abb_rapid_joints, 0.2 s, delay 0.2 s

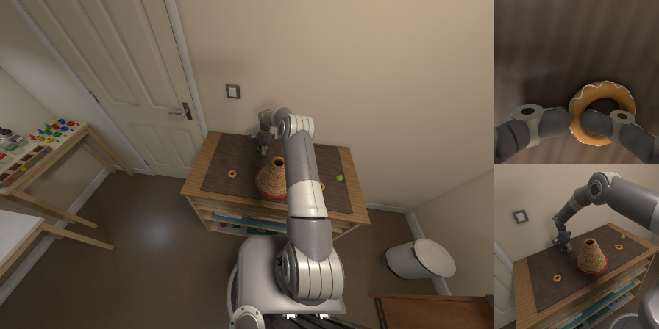R joints 2 68 11 59 -29 59 -6, 785 49 28, 6 0 -100, 100 1 6, 8, tips 0 -18 158, 30 109 169, 0 13 160, -30 108 169. Torso joints 860. Base. Camera 15 157 872, 61 0 -79, 0 -100 0
MoveAbsJ [1.7,67.9,11.1,59.3,-29.0,59.2,-5.9], vmax, fine, tool0;
g_MoveTo 7.7;
Set_thumb [0.0,-17.7,157.5];
Set_index [30.3,108.7,168.8];
Set_middle [0.0,13.2,160.2];
Set_ring [-30.3,107.9,168.7];
Set_torso [860.4];
Set_base [0.0,0.0,0.0];

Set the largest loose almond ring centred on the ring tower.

MoveAbsJ [1.9,63.9,11.2,61.5,-29.0,60.7,-6.8], vmax, fine, tool0;
g_MoveTo 0.0;
Set_thumb [0.0,-15.4,156.6];
Set_index [30.3,106.2,170.6];
Set_middle [0.0,9.1,158.4];
Set_ring [-30.3,105.9,170.6];
Set_base [0.1,0.0,0.0];
